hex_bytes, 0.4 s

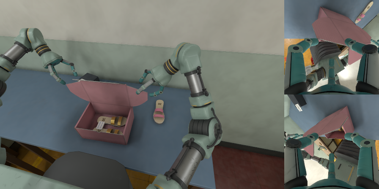R -8 426 457, -67 74 7, 24 30 -92, 78, tips 0 -48 147, 41 23 147, -41 23 147. L -410 428 549, 49 79 -37, 73 -14 67, 79, tips 0 48 147, 41 -24 147, -41 -24 146. Base. Camera 721, -3 71 70, 100 4 0

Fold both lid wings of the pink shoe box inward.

8AF67780E81D7D97C471C8008008008008008008008008008B08C77956898107B0721800800800800800800800800800800800800
